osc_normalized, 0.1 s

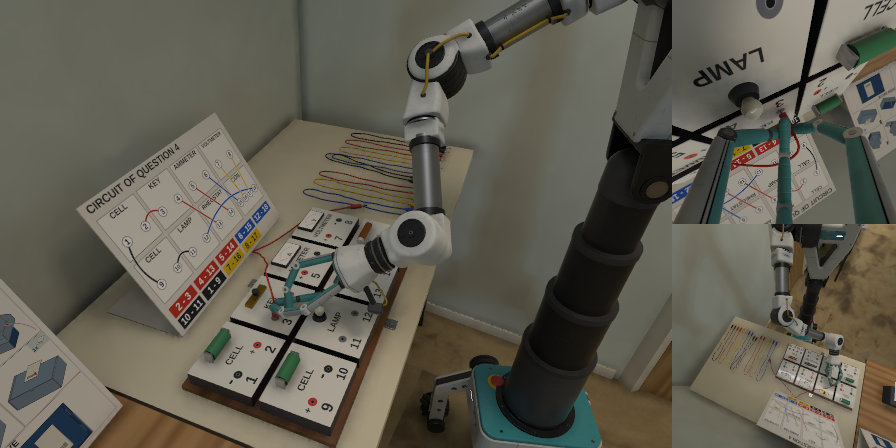R 619 166 74, 83 8 -54, 45 47 76, 14, tips 0 1 196, 12 14 197, 18 -10 178. Base. Camera 444 753 711, 9 -79 -60, -99 -12 0

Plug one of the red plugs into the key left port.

[0.000, 0.000, 0.000, 0.000, 0.000, 0.000, 0.81, 0.000, -0.042, 0.022, 0.066, 0.059, 0.017, 0.000, 0.000, 0.000, 0.000, 0.000, 0.000]
